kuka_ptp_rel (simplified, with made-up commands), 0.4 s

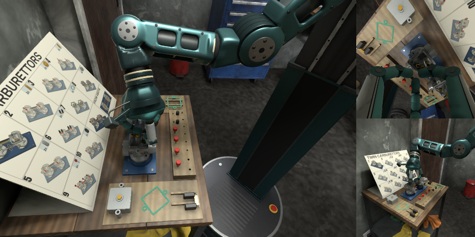R joints 39 32 65 40 -108 79, 472 -234 117, 0 0 -100, -33 -95 0, 13, tips 0 -15 136, 13 7 136, -13 7 136. Torso joints 836. Base. Camera 657 40 520, -52 -46 -72, -72 69 8

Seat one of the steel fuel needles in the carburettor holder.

PTP_REL {A1 -1.02, A2 2.56, A3 -4.72, A4 -0.28, A5 2.32, A6 -0.62}
GRIP(37.9)
SET_thumb({thumb_x 0.0, thumb_y -9.2, thumb_z 0.5})
SET_index({index_x 8.1, index_y 4.5, index_z 0.0})
SET_middle({middle_x -8.0, middle_y 4.6, middle_z 0.0})
